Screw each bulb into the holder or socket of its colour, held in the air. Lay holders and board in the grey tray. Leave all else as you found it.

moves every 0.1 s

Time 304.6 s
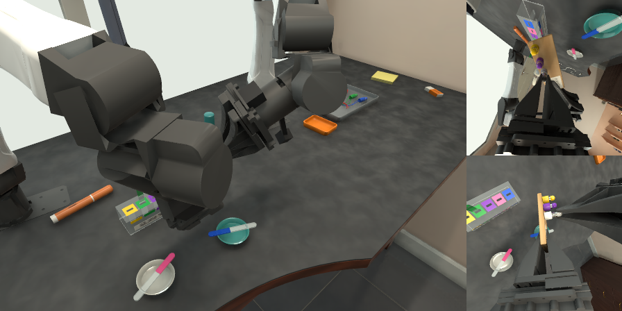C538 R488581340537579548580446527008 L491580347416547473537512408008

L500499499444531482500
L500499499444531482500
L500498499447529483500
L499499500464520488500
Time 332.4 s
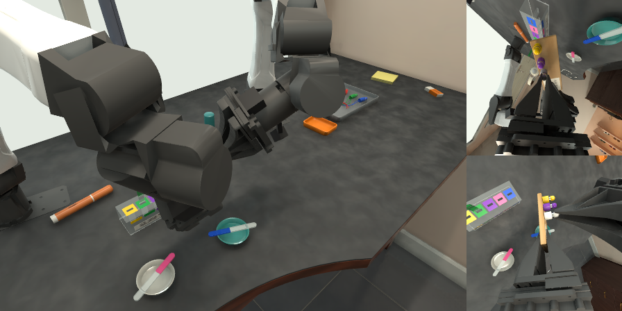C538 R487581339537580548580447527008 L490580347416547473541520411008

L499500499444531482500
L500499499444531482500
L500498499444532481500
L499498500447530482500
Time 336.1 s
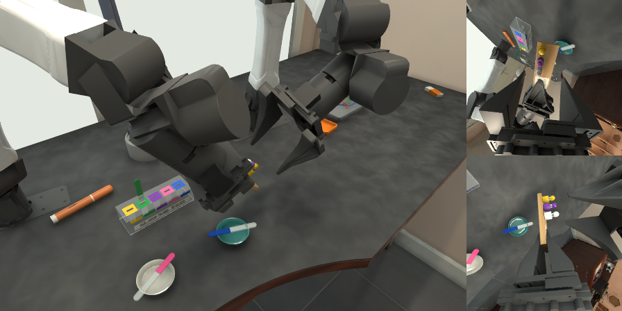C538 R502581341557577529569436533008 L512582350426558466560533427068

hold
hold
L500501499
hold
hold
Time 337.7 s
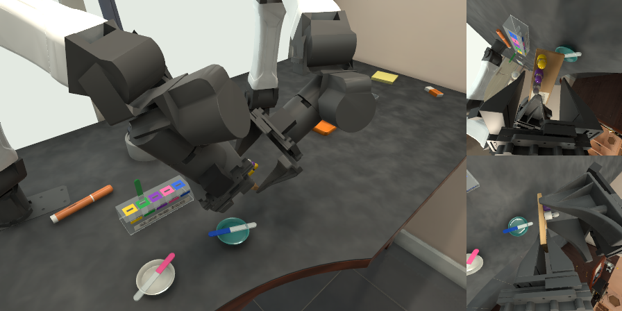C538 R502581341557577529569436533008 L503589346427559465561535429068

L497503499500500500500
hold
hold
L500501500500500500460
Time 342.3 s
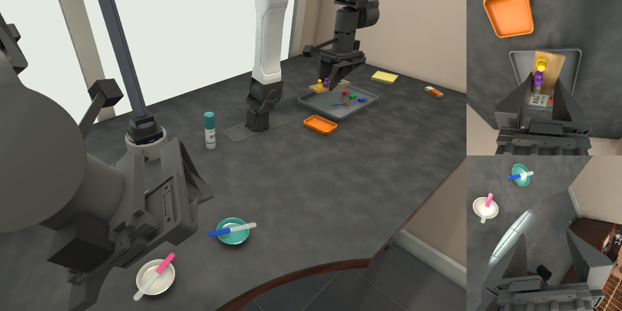C538 R488565305562577516575436518075 L571597460510599499453506588043

L503534539505475506500
L502532522502486504500
L500527509501494502500
L500519502
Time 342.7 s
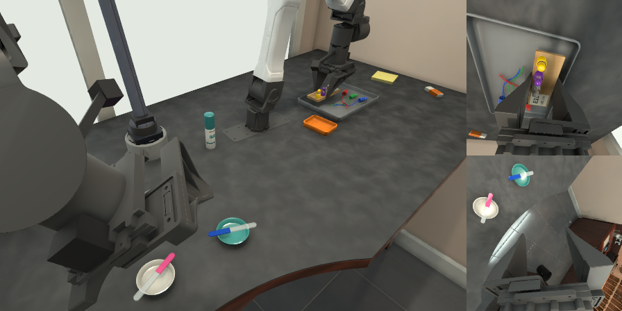C538 R488565305562577516575436518075 L572609470504600505434499575043

L500511500500499500511
hold
hold
hold
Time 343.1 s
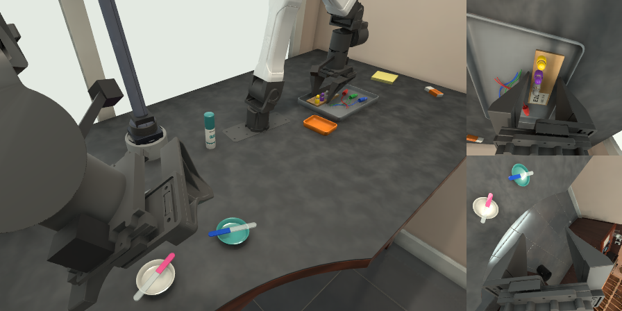C538 R488565305562577516575436518075 L572612470504600505434499575054

L500501500500500500500
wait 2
L500492500
L499481500
L500464499
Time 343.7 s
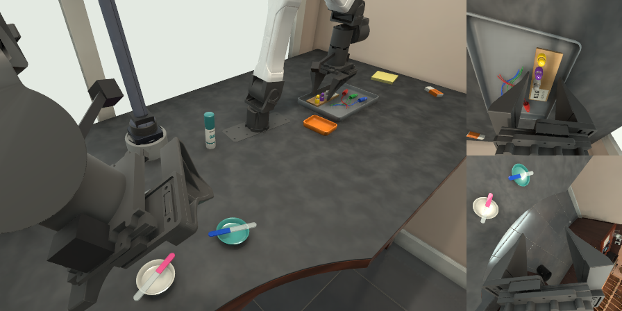C538 R488565305562577516575436518075 L572607470504600505434499575054

L500452498500500500521
L499456498
L498468497
L498482497
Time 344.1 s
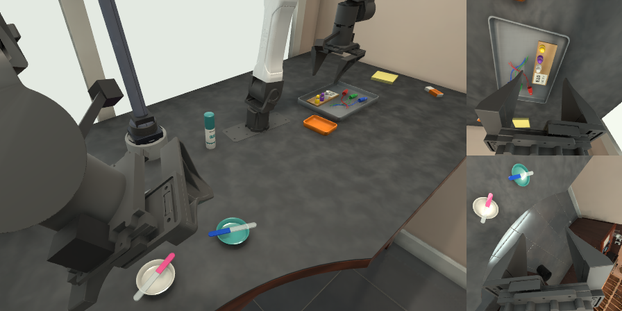C538 R488565305562577516575436518075 L572593469504600505434499575075

hold
hold
hold
hold
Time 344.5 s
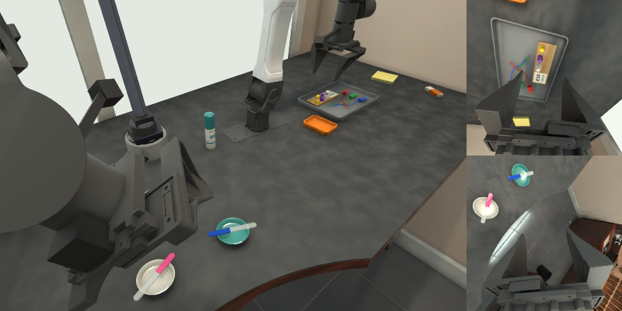C538 R488565305562577516575436518075 L572592469504600505434499575075

hold
hold
hold
hold
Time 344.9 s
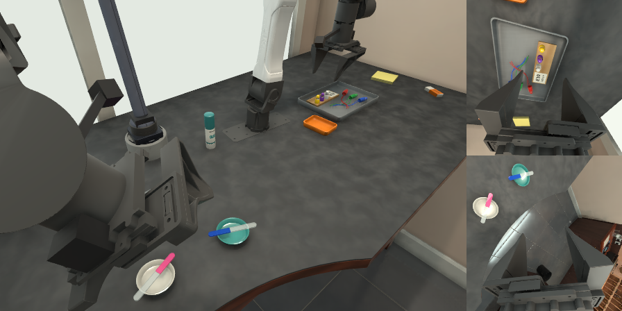C538 R488565305562577516575436518075 L572592469504600505434499575075

done
